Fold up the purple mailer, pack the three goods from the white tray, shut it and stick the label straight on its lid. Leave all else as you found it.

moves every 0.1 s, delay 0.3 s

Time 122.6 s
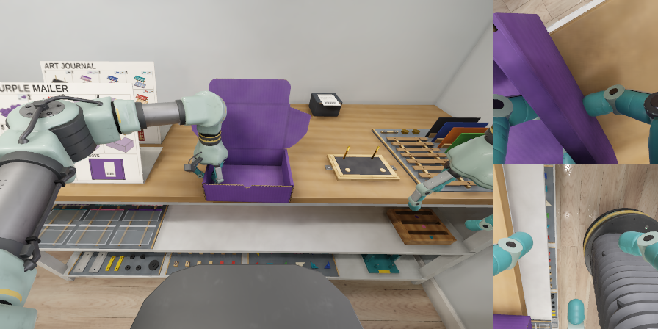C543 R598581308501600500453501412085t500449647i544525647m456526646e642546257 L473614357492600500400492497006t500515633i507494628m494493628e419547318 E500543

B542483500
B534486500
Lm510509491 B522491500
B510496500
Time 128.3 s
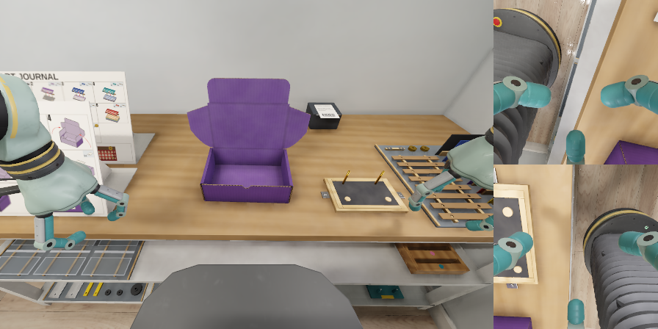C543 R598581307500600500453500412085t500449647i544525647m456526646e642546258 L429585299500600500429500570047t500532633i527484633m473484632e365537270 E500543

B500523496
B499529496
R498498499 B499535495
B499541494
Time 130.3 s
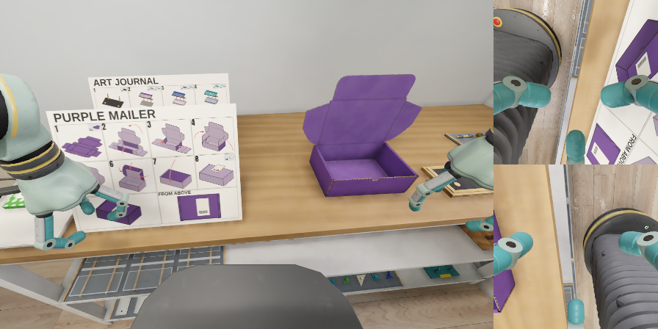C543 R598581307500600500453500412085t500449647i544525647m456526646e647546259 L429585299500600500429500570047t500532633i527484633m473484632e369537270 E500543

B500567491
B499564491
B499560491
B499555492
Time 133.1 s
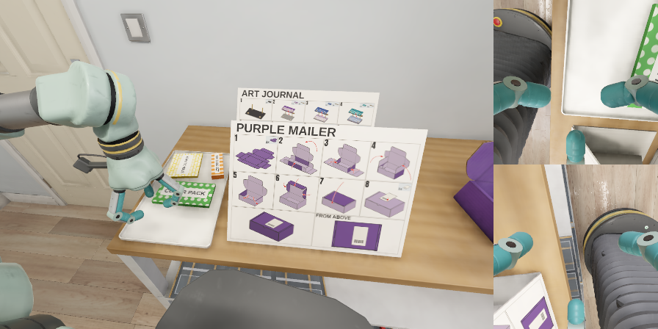C540 R616582277500600500431500428085t500449647i544525647m456526646e646547218 L451586315500600500451500587047t500532633i527484633m473484632e382538305 E516540

hold
L502504521500512500500t500502503i506497507m494497508
L504509542500524500500t500509511i510494512m490494513
L506516558500533500500t500521513i519489512m482490512
L506520560501534500500t500528509i521488506m479488506
L506524558501533500500t500528503i523487502m477486502
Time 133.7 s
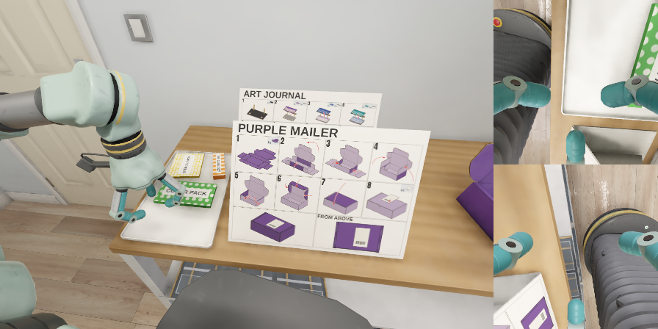C540 R616582276500600500430500428085t500449647i544525647m456526646e646547217 L451586317500600500454500589050t500532633i529484635m471483634e383539306 E516540

L505525553501531500500t500525501i520488501m477487501
L503518536501521500500t500515500i517490500m484490500
Lt500508500
L500501504t500506499
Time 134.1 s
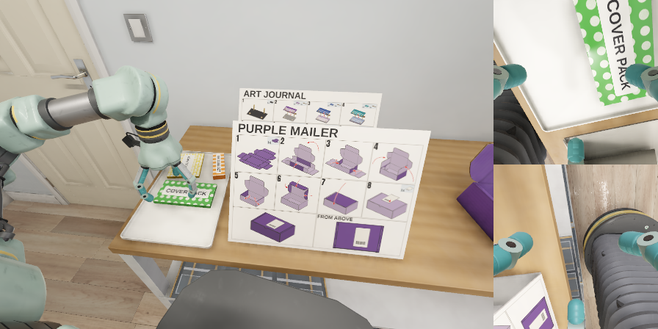C540 R616582276500600500430500428085t500449647i544525647m456526646e645547217 L454594340500600499498501600114t500565647i556468647m444467647e391549315 E516540

Lm499500500
Lt500502500
L500502499
L500518499501501499500t500499500
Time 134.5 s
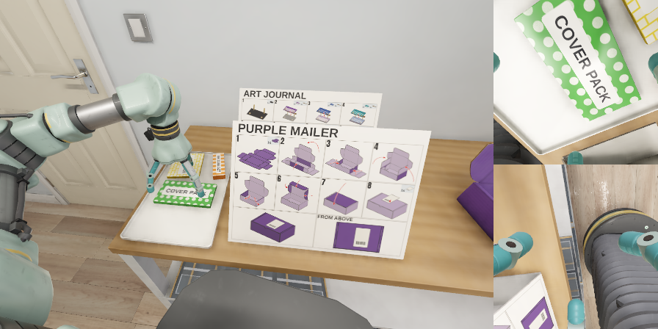C540 R616582276500600500430500428085t500449647i544525647m456526646e645547217 L455598347500600499511501599142t500578647i569460647m432460647e393551317 E516540

L499534497
L499539497
L499532498
L499523499
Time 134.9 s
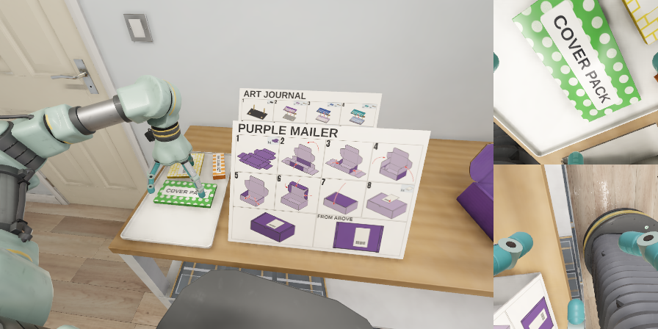C540 R616582276500600500430500428085t500449647i544525647m456526646e645547217 L455601347500600500512500599142t500580647i569460647m431460647e392555317 E516540

L499517499
L500510499
hold
hold
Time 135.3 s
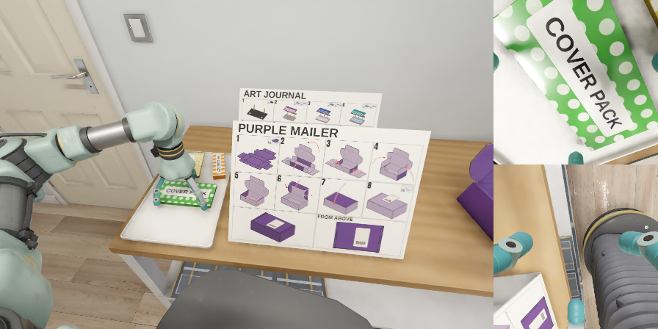C540 R616582276500600500430500428085t500449647i544525647m456526646e645547217 L455612347501600500512500599142t500580646i569460647m431460647e391560316 E516540

hold
Li499501500
hold
L499499499
L498499499
hold
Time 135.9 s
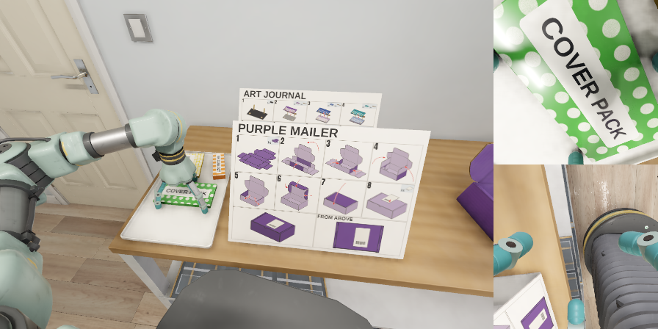C540 R616582276500600500430500428085t500449647i544525647m456526646e645547217 L455615347500600500512500599142t500580646i569460646m431460647e391562316 E516540

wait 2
Lt500495500i496502500m504502500
Li495502500
Lt500495500i495502500m504502500
Lt500497500i496503500m504502500
Lt500497500i495503500m504502500
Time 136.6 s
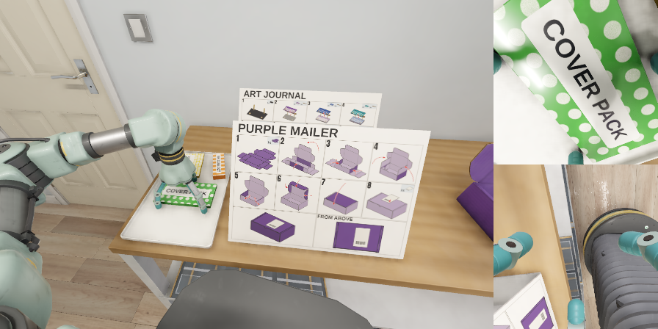C540 R616582276500600500430500428085t500449647i544525647m456526646e645547217 L454615347500600500512500599138t500577647i567462647m433461647e391562316 E516540

Li495503500m504502500
Lt500497500i495503500m504502500
Lt500497500i495503500m504502500
Lt500497500i495503501m504502500
Lt500502500i494503501m504503500
Li494504501m504503500
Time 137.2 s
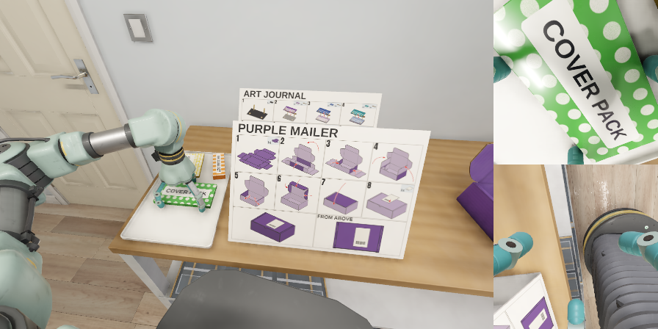C540 R616582276500600500430500428085t500449647i544525647m456526646e645547217 L454615347500600500512500599124t500571647i560465646m440465647e391562316 E516540

Lm504503500
Li495503500m504503500
Li495503500m504503500
Li495503500m505503500
Li495503500m499500500
Li495504500m499500500
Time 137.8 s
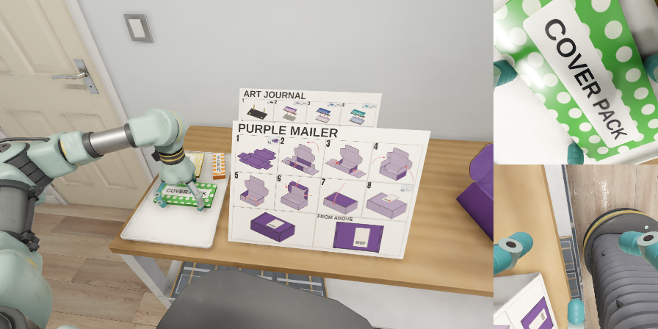C540 R616582276500600500430500428085t500449647i544525647m456526646e645547217 L454615347500600500512500599116t500573646i554468646m446469646e391562316 E516540

Li495504500
Li494504500
Li494504501
Li498502501
Lt500486501i491506501m509506501
Lt500479501i483511499m518511500
Lt500474501i475516497m525515498
Li478517497m521515498
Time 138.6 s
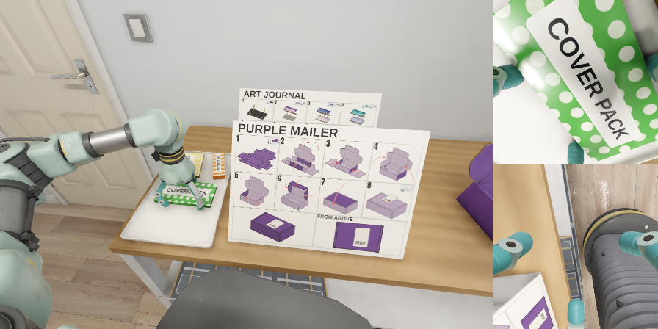C540 R616582276500600500430500428085t500449647i544525647m456526646e645547217 L454615347500600500512500599113t500574646i549470646m447469646e391562316 E516540

L499500499i486517497m514515498
Li493518498m506515499
Li496518498m504516499
Li496519498
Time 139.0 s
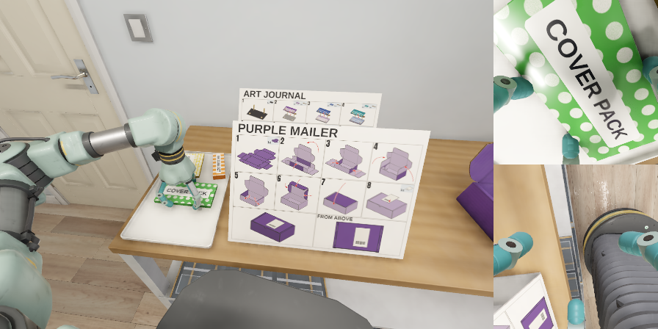C540 R616582276500600500430500428085t500449647i544525647m456526646e645547217 L454615347501600500512500599093t500571646i535471646m462471646e391562316 E516540

Li497520498m503517499
L499498500
L499489500i498519498m502517499
L500477500
L500461499i499519498m500516499
L500449498
L500442499i500519498m499517499
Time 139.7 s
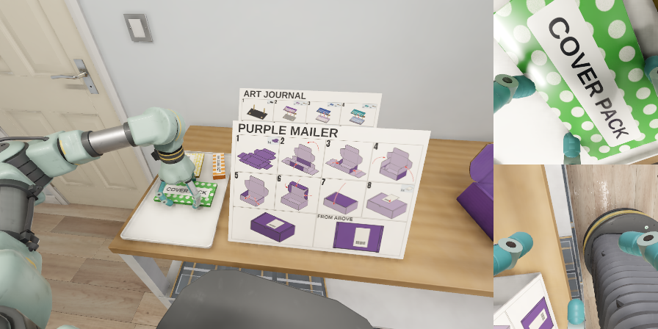C540 R616582276500600500430500428085t500449647i544525647m456526646e645547217 L454613347501600500512500599094t500572645i536473646m461473647e391561316 E516540

L500444499500499501500
L500461499
L500480499
hold
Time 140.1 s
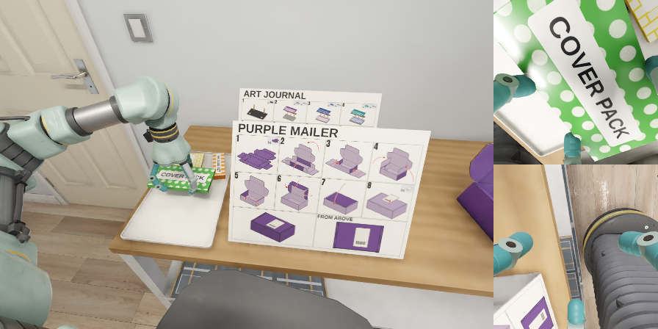C540 R616582276500600500430500428085t500449647i544525647m456526646e645547217 L454596347501600501512499599094t500572645i537474646m461473647e392552316 E516540

hold
hold
L504496481500501500500
L510493462
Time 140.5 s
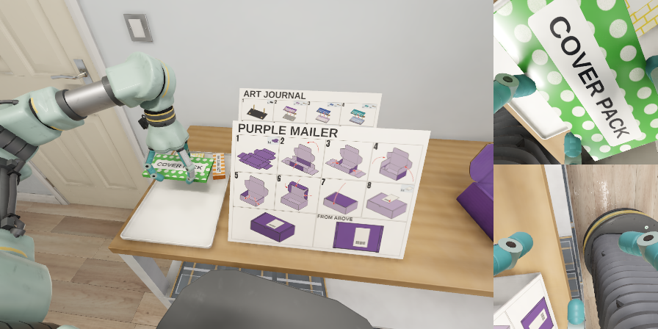C540 R616582276500600500430500428085t500449647i544525647m456526646e645547217 L455589347500600500511500599094t500573645i537474646m461474647e393545317 E516540

L514490448
L515489446500501500500
L515490446
L515490447
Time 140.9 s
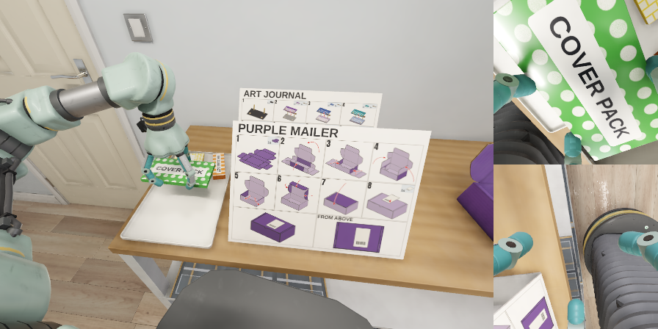C540 R616582276500600500430500428085t500449647i544525647m456526646e645547217 L457587339500600500512500599094t500573645i537474646m461474647e392544316 E516540

L515490447499501500500
L514490450
L509493464
L504496482500501499500
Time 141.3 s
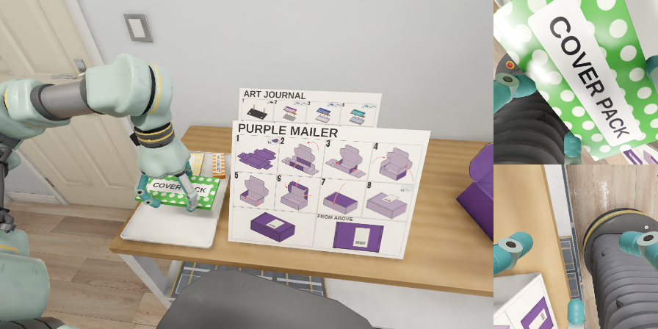C540 R616582276500600500430500428085t500449647i544525647m456526646e645547217 L463584318500600501513499599094t500573645i537474646m461474647e394537316 E516540

hold
Lt500473502i499518498m498516498
hold
hold
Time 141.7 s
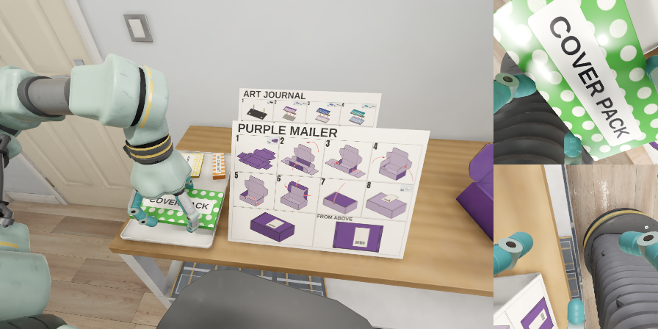C540 R616582276500600500430500428085t500449647i544525647m456526646e645547217 L465582309500600501514499599094t500573645i537474646m461474647e396533317 E516540

B500496500
B501489500
B503480500
L503498498500500501500 B504472500
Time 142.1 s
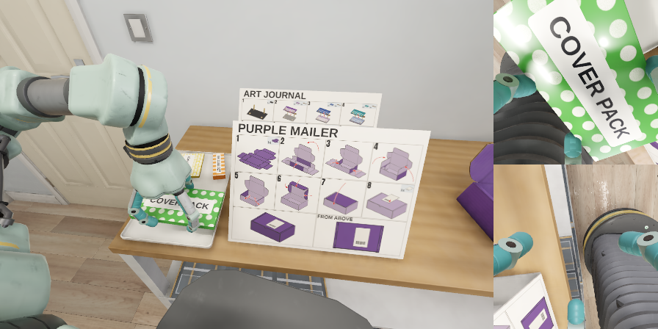C540 R616582276500600500430500428085t500449647i544525647m456526646e645547217 L465582309500600501514499599094t500573645i537474646m461474647e396533317 E516540

B505464500
B505457500
B506451500
B507445501
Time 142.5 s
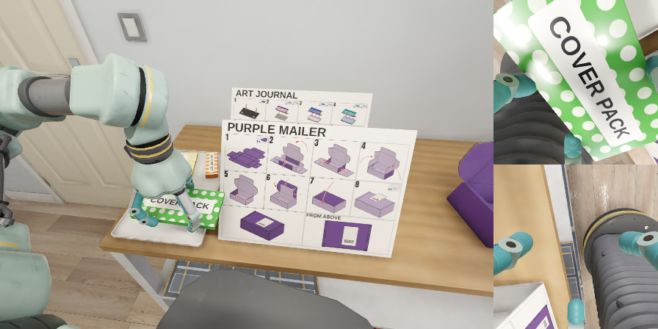C540 R617582276501600500430500428085t500449647i544525647m456526646e645547217 L466583309500600500514500599094t500573645i537474646m461474646e396533317 E516540

B508440501
B508435500
B508432500
B509430500
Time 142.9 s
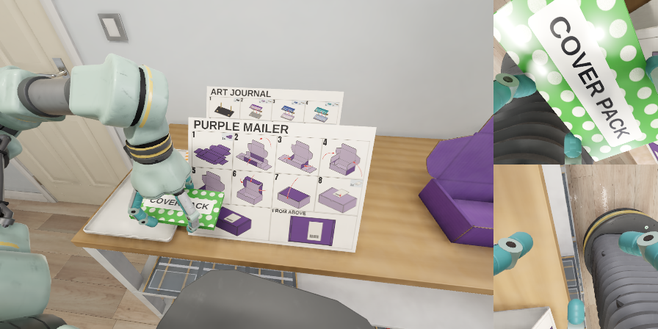C540 R616582276501600500430501428085t500449647i544525647m456526646e643547217 L466582309500600500514500599094t500573645i537474646m461474646e394533318 E516540

B509429501
B509428500
B509428500
B509430500
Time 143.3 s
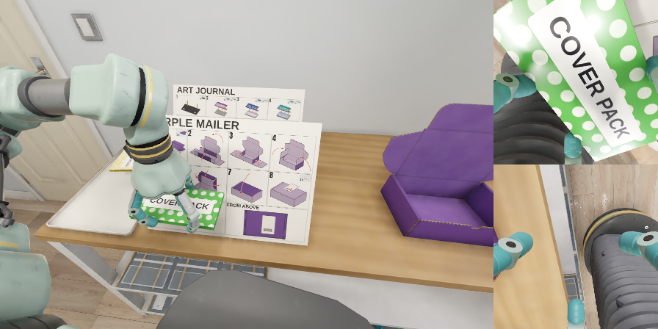C540 R616582276500600500430500428085t500449647i544525647m456526646e642547218 L465582309500600500514500599094t500573645i537474646m461474646e393533318 E516540

B508433501
B508437501
B508441500
B507446500
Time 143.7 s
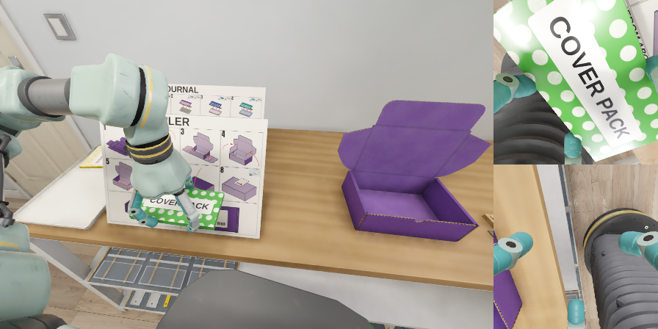C540 R616582276500600500430500428085t500449647i544525647m456526646e641547218 L465582309500600500514500599094t500573645i537474646m461474646e393533318 E516540

B506452500
B505460501
B504467500
B503474500
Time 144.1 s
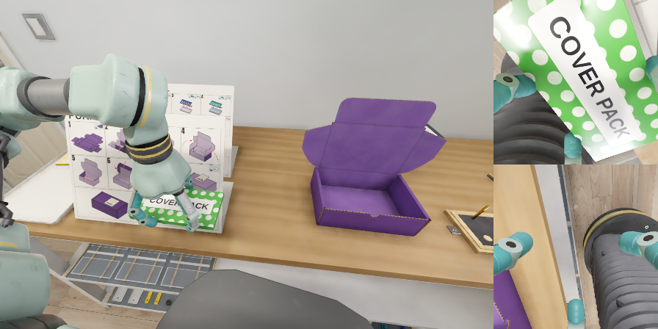C540 R616582276500600500430500428085t500449647i544525647m456526646e645547217 L465582309500600500514500599094t500573645i537474646m461474646e396533317 E516540

B502482500
B501491500
hold
hold
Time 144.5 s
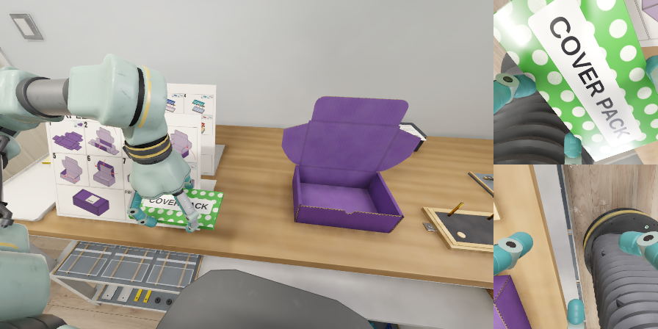C540 R616582276500600500430500428085t500449647i544525647m456526646e644546218 L465582309500600500514500599094t500573645i537474646m461474646e394533317 E516540

hold
hold
hold
hold
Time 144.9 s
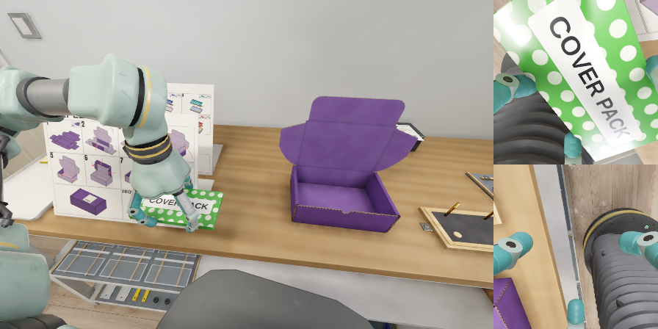C540 R616582276501600500430500428085t500449647i544525647m456526646e646546217 L465582309500600500514500599094t500573645i537474646m461474646e396533317 E516540

hold
hold
L521500501
L544501503t501472502i498518498
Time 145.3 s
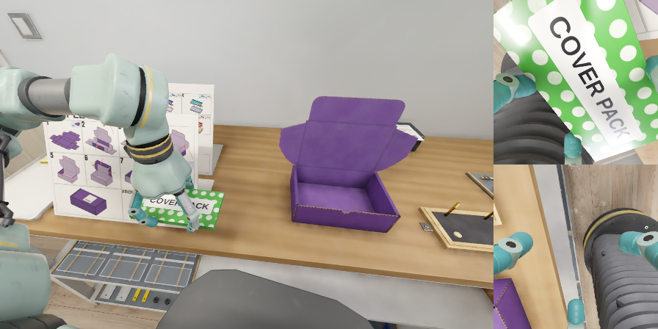C540 R616582276500600500430500428085t500449647i544525647m456526646e645547217 L465582309500600500514500599094t500573645i537474646m461474646e397533317 E516540

L563502504
L566503504
L565503504
L563503504
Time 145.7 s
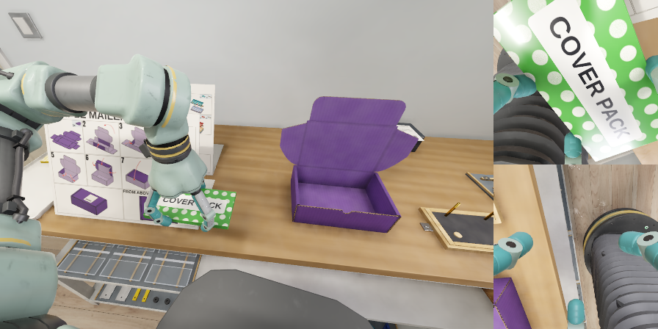C540 R616582276501600500430500428085t500449647i544525647m456526646e646547217 L475583310500600500514500599094t500573645i537474646m461474646e404531321 E516540

L562502509
L561502514
L560502520
L559503523e554514506
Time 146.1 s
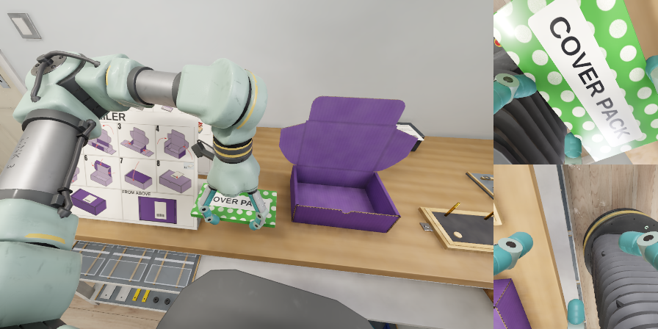C540 R616582276500600500430500428085t500449647i544525647m456526646e645547217 L498584311499600500514500599094t500573645i537474646m461474646e429529331 E516540

L558503524
L558503524
L558502524
L559502524
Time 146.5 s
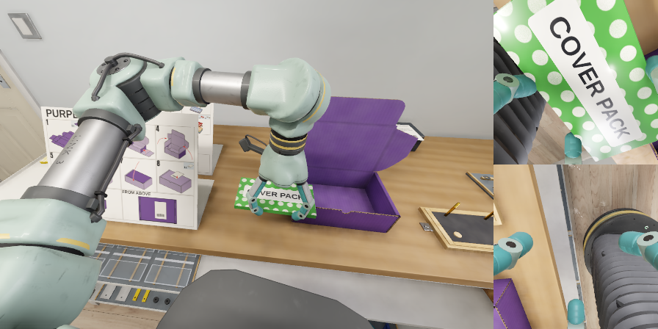C540 R616582276500600500430500428085t500449647i544525647m456526646e645547217 L520586319499600500514500599094t500573645i537474646m461474646e450530334 E516540

L558502524
L558503524
L557505524
L553509523
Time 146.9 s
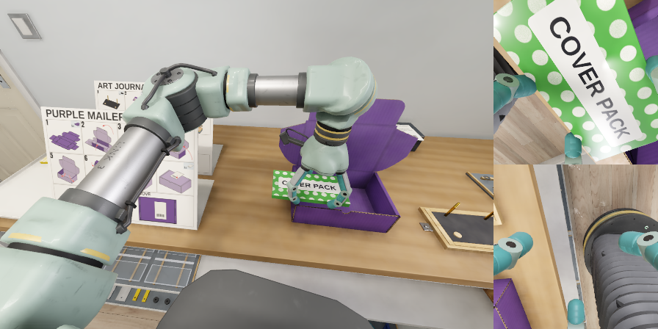C540 R616582276500600500430500428085t500449647i544525647m456526646e645547217 L542587327499600500514500599094t500573645i537474646m461474646e470534333 E516540

L538521516
L521532510
L506541504
L500543502
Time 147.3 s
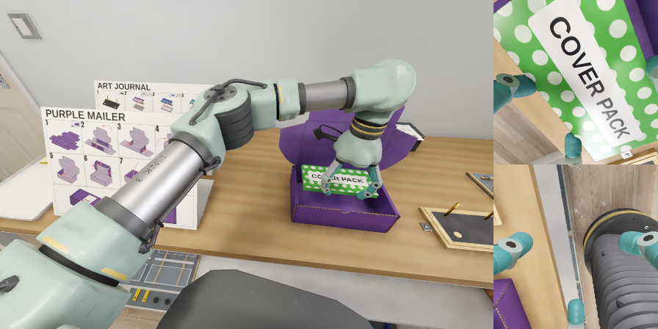C540 R616582276500600500430500428085t500449647i544525647m456526646e645546217 L562590336499600500514501599094t500573645i536474646m461474646e491539326 E516540

L498540500
L498535499
L498526499
L499519499
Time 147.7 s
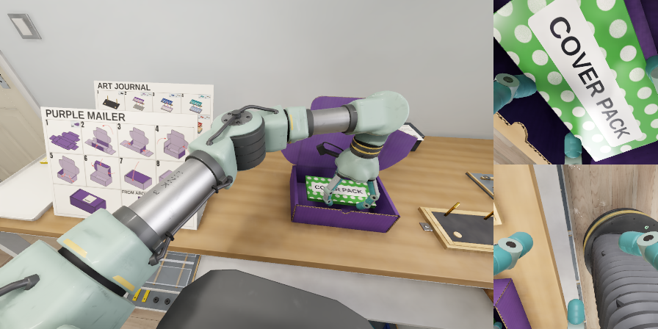C540 R616582276500600500430500428085t500449647i544525647m456526646e645546217 L566605337499600500514500599094t500573645i536474646m461474646e497549324 E516540

L499510500
hold
L498499499
hold
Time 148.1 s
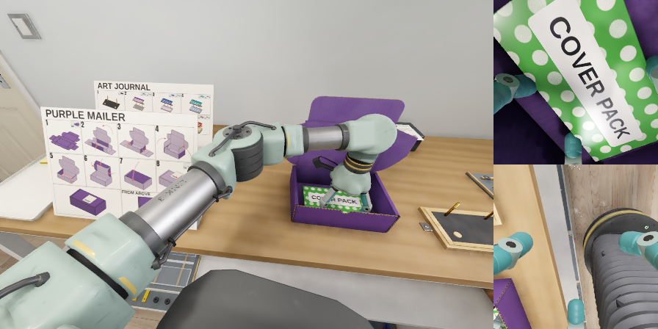C540 R616582276500600500430500428085t500449647i544525647m456526646e645546217 L566615337500600500514500599094t500573645i536474646m461474646e496557324 E516540

hold
L498499499500500500500t500480503i497510499m501508500
Lt500493502i499504500m500504500
Lt500501500i501500501m499500500
L499499499t500502500i503500501m498499500
Lt500502500i504499501m497498500
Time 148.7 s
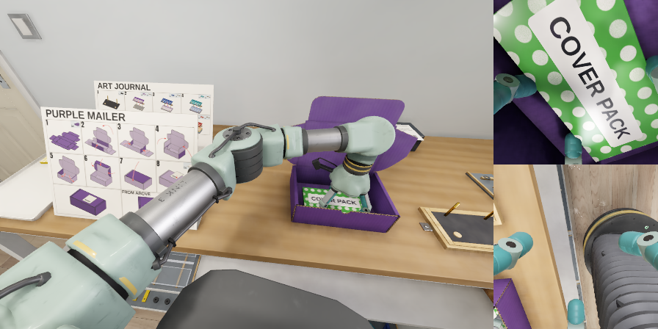C540 R616582276500600500430500428085t500449647i544525647m456526646e645546217 L566615337500600500514500599094t500573645i536474646m460474646e496558325 E516540

Lt500502500i506498500m496498500
Lt500505500i523491500m482492500
Lt500510500i535485498m477490500
Lt500505501i539483494m474489499
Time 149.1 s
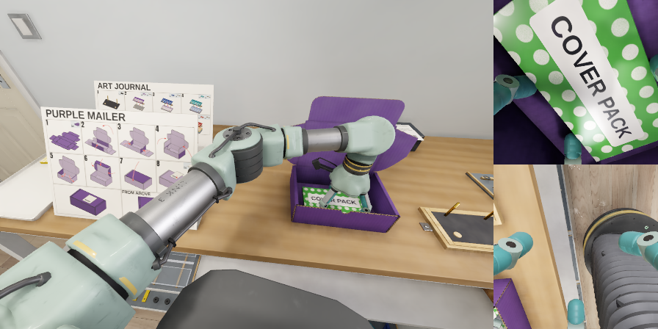C540 R616582276500600500430500428085t500449647i544525647m456526646e645546217 L566615337500600500514500599098t500577645i536473646m459472646e496558325 E516540

Lt500499502i526489494m484493499
Li504499500m494497500
Lt500496501i493504504
Lt500497500i491505504
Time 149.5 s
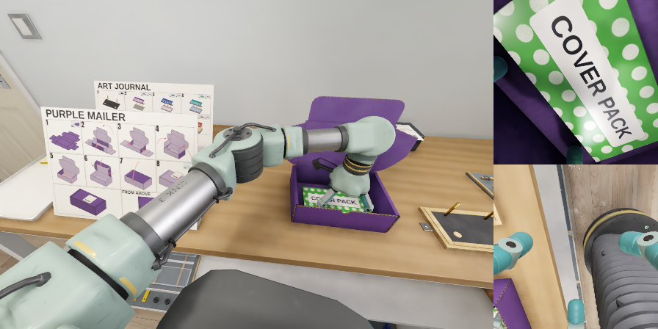C540 R616582276500600500430500428085t500449647i544525647m456526646e645546217 L566615337500600500514500599142t500586645i569459646m437463647e496558324 E516540

Li494503502m501501500
hold
hold
hold
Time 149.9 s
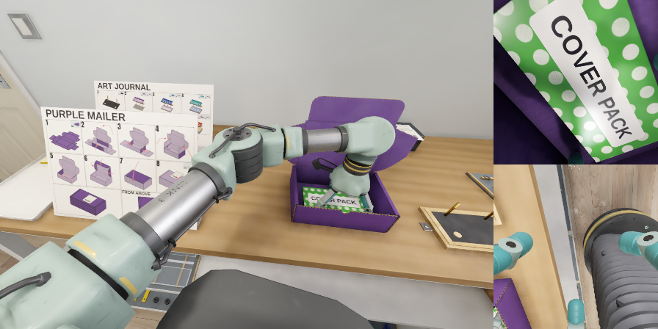C540 R616582276500600500430500428085t500449647i544525647m456526646e645546217 L566615337500600500514500599142t500580647i571460646m430460647e496558325 E516540

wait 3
L498498499
hold
hold
L498499499
hold
hold
L499476500
L499454500
L499436500
L496436497
